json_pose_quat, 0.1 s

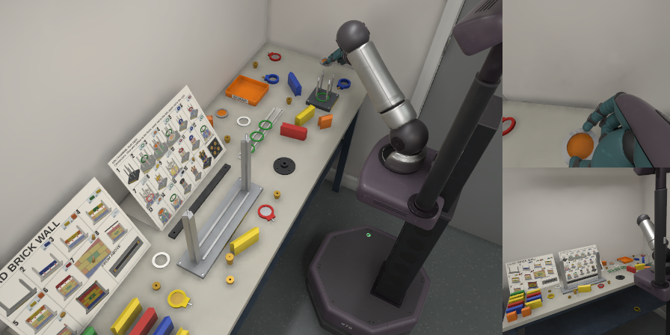R 510 -461 118, 71 3 -70, -1 -100 -6, 23, tips 15 21 124, 15 73 125, 6 44 64, -10 42 57, -22 41 52. Base. Camera 1 1083 1258, 32 -56 -76, -86 -50 0
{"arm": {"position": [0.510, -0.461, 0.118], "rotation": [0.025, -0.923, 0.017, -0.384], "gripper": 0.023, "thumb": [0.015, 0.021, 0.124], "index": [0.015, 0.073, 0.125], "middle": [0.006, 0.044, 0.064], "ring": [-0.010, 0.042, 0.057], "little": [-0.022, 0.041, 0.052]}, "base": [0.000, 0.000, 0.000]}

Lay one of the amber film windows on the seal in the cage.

{"arm": {"position": [0.487, -0.407, 0.166], "rotation": [0.046, -0.922, 0.044, -0.381], "gripper": 0.008, "thumb": [0.016, 0.041, 0.119], "index": [0.017, 0.053, 0.120], "middle": [0.006, 0.045, 0.063], "ring": [-0.010, 0.043, 0.056], "little": [-0.022, 0.042, 0.051]}}
